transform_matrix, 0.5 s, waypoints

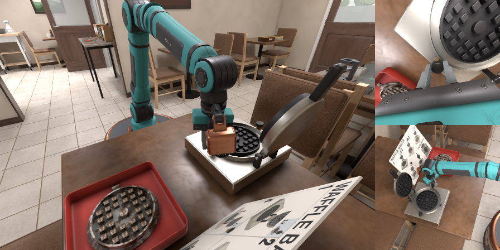R 812 31 850, 0 0 -100, 47 88 0, 28. Camera 1152 -236 1200, -74 40 -54, 49 87 -2
matrix: -0.881 0.473 -0.004 0.812 0.473 0.881 -0.001 0.031 0.003 -0.002 -1.000 0.850; gripper: 0.028

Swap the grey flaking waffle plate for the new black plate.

matrix: 0.098 0.995 -0.003 0.813 0.995 -0.098 0.003 0.031 0.003 -0.003 -1.000 0.850; gripper: 0.020
